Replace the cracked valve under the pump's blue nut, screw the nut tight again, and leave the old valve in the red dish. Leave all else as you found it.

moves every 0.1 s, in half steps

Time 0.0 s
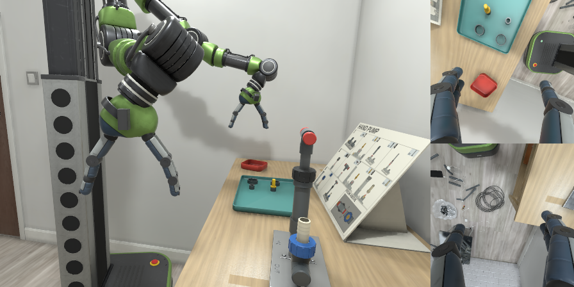C510 R466537352500600500599500511126t500425646i512574647m488574647e436468426 L536526511500600500401500489126t500575645i512426647m488426647e476441538

R499498501t500501500i500499500m500499500 L497498503
R499500501500512500500t500509500i500491500m500491500 L496500504500512500500
R499502501500532500500t500512500i500488500m500488500 L493502507500530500500
R499512501500558500500t500511500i500489500m500489500 L477520516500546500500
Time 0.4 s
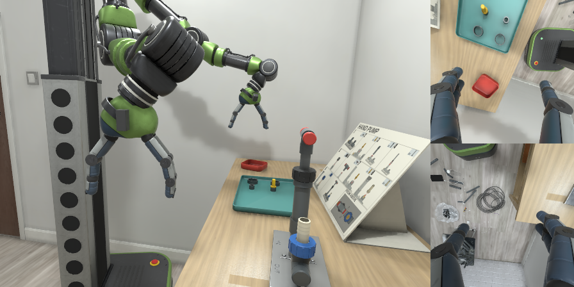C510 R466538352500600500600500502112t500435646i512564647m488564647e436468425 L536527512500600500400500498126t500575645i512426647m488426647e476440537

R501526499499578499500t500510499i500490499m500490499 L453550529500554500500
R503542497500590500500t500511500i500489500m500489500 L444568548500562500500
R506552497500594500500t500511500i500489500m500489500 L450566567500568500500
R509550498500596500500t500512500i500488500m500488500 L451560580500568500500
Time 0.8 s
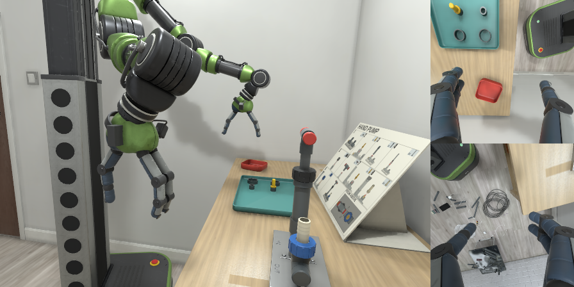C510 R467545352500600500590500456087t500447646i512551647m488551647e440465417 L529537519500600500405500531126t500575645i512426647m488426647e470446538

R511542501500598500500t500511500i500489500m500489500 L442560588500558500500
R516526499500600500500t500511500i500489500m500489500 L428560593500548500500
R518512499501600499500t500505500i500496500m500496500 L418556597501540499500
R523496498501600499500t500519497i500486498m500486498 L411546598501534499500
